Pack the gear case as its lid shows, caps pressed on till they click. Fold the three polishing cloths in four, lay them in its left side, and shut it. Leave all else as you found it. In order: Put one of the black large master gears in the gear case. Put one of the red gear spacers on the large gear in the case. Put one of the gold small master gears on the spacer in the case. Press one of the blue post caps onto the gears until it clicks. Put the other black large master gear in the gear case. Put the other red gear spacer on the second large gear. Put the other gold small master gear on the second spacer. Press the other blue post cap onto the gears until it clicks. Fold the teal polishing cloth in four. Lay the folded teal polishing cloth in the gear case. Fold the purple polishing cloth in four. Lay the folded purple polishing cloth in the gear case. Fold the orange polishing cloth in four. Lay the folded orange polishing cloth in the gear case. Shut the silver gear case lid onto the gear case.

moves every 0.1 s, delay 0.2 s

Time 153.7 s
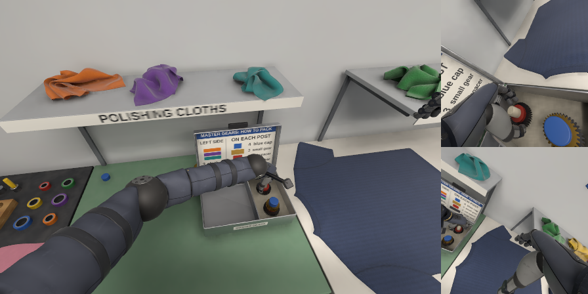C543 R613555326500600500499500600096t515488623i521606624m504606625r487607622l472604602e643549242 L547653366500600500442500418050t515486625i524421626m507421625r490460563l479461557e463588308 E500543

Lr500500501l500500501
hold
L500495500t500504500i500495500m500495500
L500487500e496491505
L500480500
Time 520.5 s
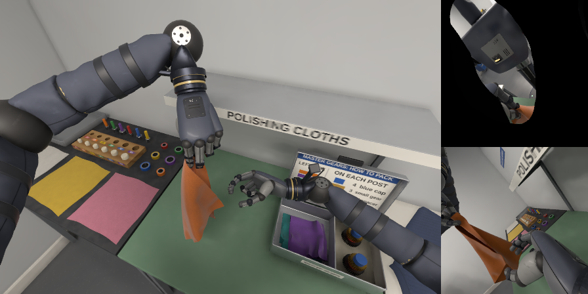C543 R515612325416516449448500586035t515521624i524572625m506572625r490540566l479539559e618602267 L490571320500600500472500596000t514458626i524451625m507451626r490457556l478459551e420545313 E500543

R490501494
R490501493
R492500492
R494500491e501497498
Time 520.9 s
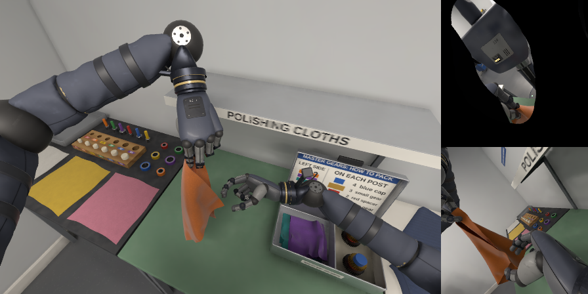C543 R510612323416516449448500585035t515521624i524572625m506572625r490540566l479539559e617604267 L490571320500600500472500596000t514458626i524451625m507451626r490457556l478459551e420545313 E500543

R496500490
R497500488
R497500488
R497500489
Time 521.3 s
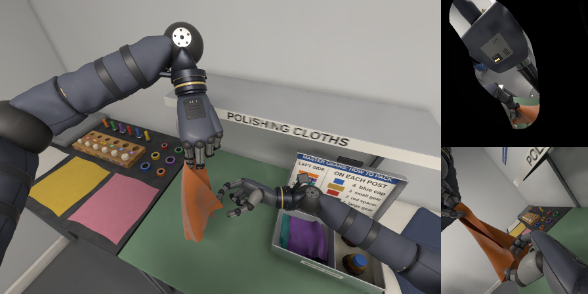C543 R508613319415516449448500586035t515521624i524572625m506572625r490540566l479539559e617604267 L490572320500600500472500596000t514458626i524451625m507451626r490457556l478459551e420546313 E500543

R497500491
R497500493
R498500496
hold
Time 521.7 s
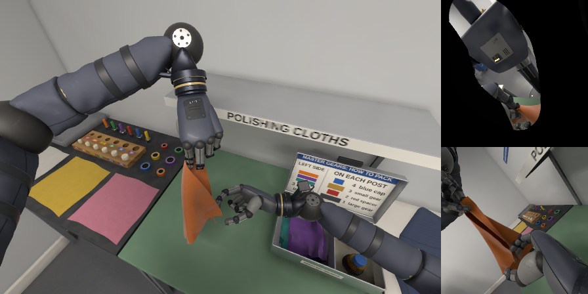C543 R506613314415516449448500586035t515521624i524572625m506572625r490540566l479539559e618604264 L490572320500600500472500596000t514458626i524451625m507451626r490457556l478459551e420546313 E500543

hold
hold
hold
hold
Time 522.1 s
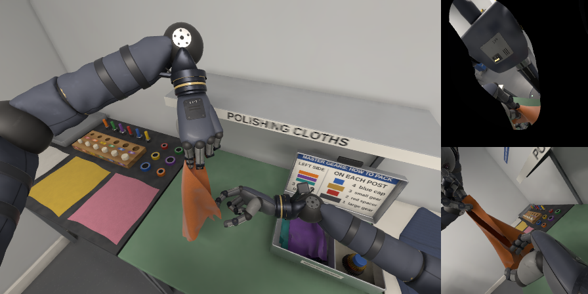C543 R506613313415516449448500586035t515521624i524572625m506572625r490540566l479539559e618604264 L490572320500600500472500596000t514458626i524451625m507451626r490457556l478459551e420546313 E500543

hold
hold
hold
hold
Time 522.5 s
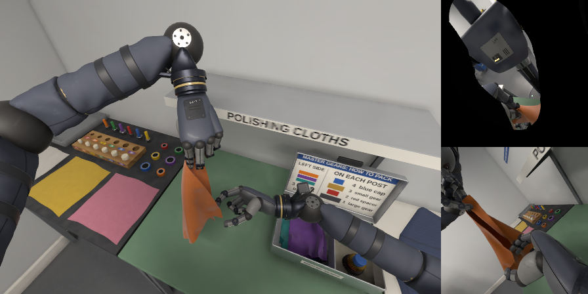C543 R506613313416516449448500586035t515521624i524572625m506572625r490540566l479539559e618604264 L490572320500600500472500596000t514458626i524451625m507451626r490457556l478459551e420546313 E500543

hold
hold
hold
hold
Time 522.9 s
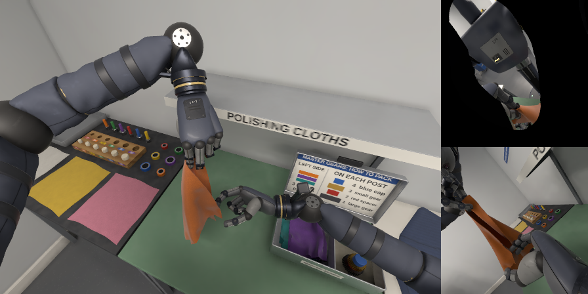C543 R506613313416516449448500586035t515521624i524572625m506572625r490540566l479539559e618604264 L490572320500600500472500596000t514458626i524451625m507451626r490457556l478459551e420546313 E500543

hold
hold
hold
hold
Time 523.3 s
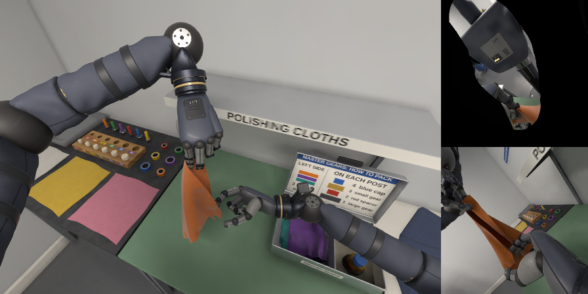C543 R506613313416516449448500586035t515521624i524572625m506572625r490540566l479539559e618604264 L490572320500600500472500596000t514458626i524451625m507451626r490457556l478459551e420546313 E500543

hold
hold
hold
R497500499
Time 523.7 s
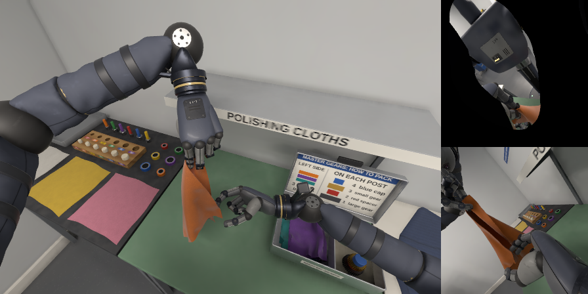C543 R506613313416516449448500586035t515521624i524572625m506572625r490540566l479539559e618604264 L490572320500600500472500596000t514458626i524451625m507451626r490457556l478459551e420546313 E500543

R494500498
R493500497
R493501498
R493501498
R494501498
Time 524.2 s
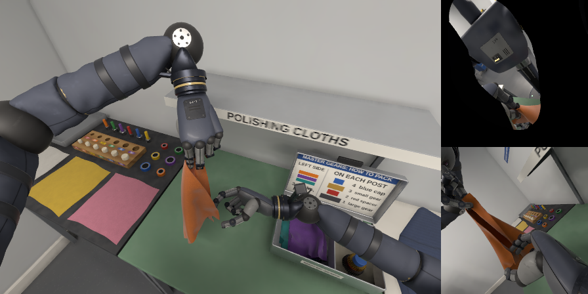C543 R504613312416516449448500585035t515521624i524572625m506572625r490540566l479539559e618604265 L490572320500600500472500596000t514458626i524451625m507451626r490457556l478459551e420546313 E500543

hold
hold
hold
hold
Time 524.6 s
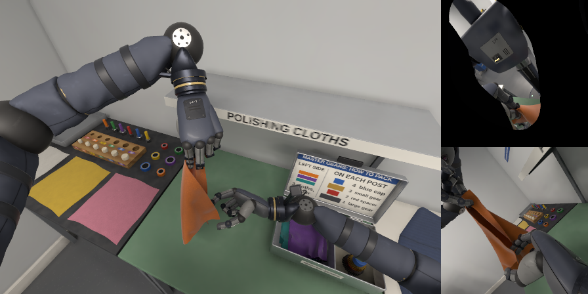C543 R501614312416516449448500585035t515521624i524572625m506572625r490540566l479539559e617605265 L490572320500600500472500596000t514458626i524451625m507451626r490457556l478459551e420546313 E500543

hold
hold
hold
hold
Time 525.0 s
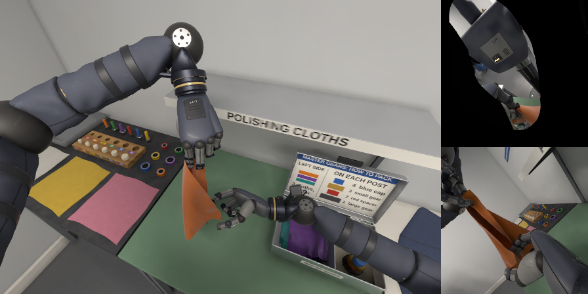C543 R501614312416516449448500586035t515521624i524572625m506572625r490540566l479539559e617605265 L490572320500600500472500596000t514458626i524451625m507451626r490457556l478459551e420546313 E500543

hold
hold
hold
hold
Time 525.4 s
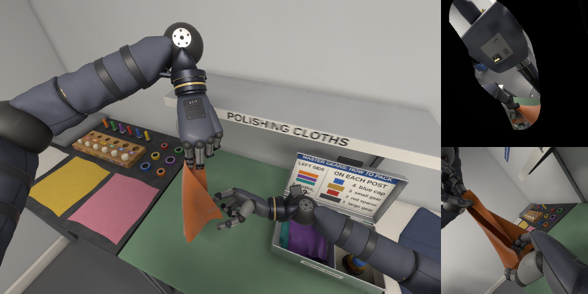C543 R501614312416516449448500586035t515521624i524572625m506572625r490540566l479539559e617605265 L490572320500600500472500596000t514458626i524451625m507451626r490457556l478459551e420546313 E500543

hold
hold
hold
hold
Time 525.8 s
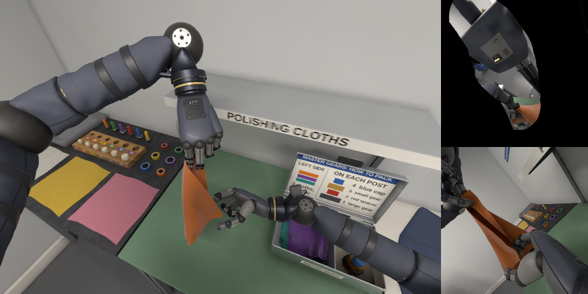C543 R501614312416516449448500586035t515521624i524572625m506572625r490540566l479539559e617605265 L490572320500600500472500596000t514458626i524451625m507451626r490457556l478459551e420546313 E500543

hold
hold
hold
hold
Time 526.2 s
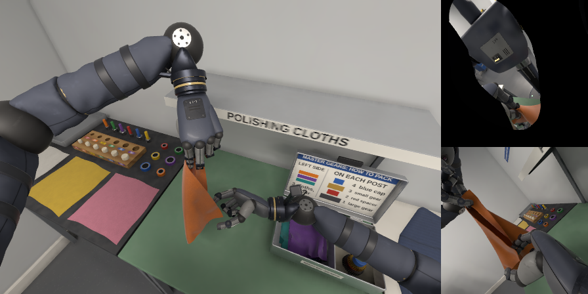C543 R501614312416516449448500586035t515521624i524572625m506572625r490540566l479539559e617605265 L490572320500600500472500596000t514458626i524451625m507451626r490457556l478459551e420546313 E500543

hold
hold
hold
hold
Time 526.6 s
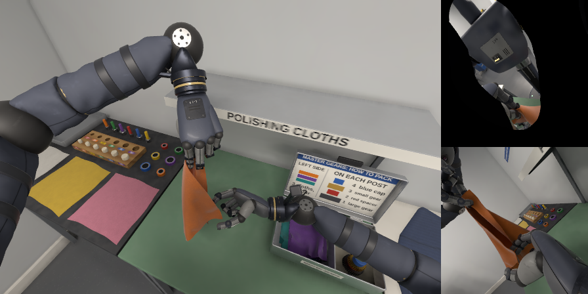C543 R501614312416516449448500586035t515521624i524572625m506572625r490540566l479539559e617605265 L490572320500600500472500596000t514458626i524451625m507451626r490457556l478459551e420546313 E500543

hold
hold
hold
hold
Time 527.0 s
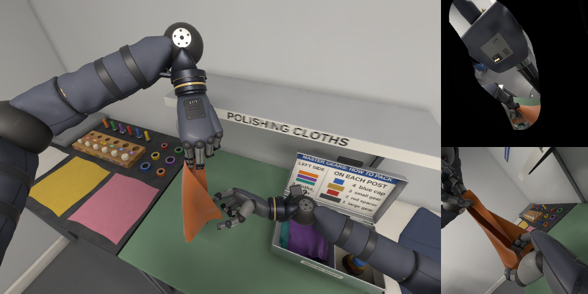C543 R501614312416516449448500586035t515521624i524572625m506572625r490540566l479539559e617605265 L490572320500600500472500596000t514458626i524451625m507451626r490457556l478459551e420546313 E500543

hold
hold
hold
hold
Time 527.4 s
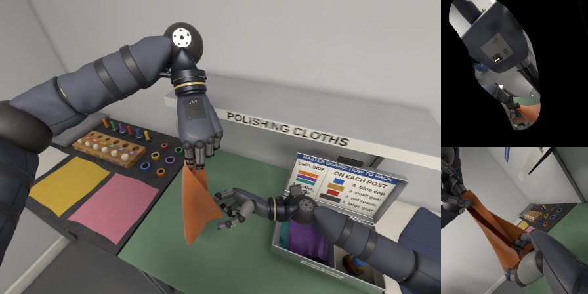C543 R501614312416516449448500586035t515521624i524572625m506572625r490540566l479539559e617605265 L490572320500600500472500596000t514458626i524451625m507451626r490457556l478459551e420546313 E500543

hold
hold
hold
hold
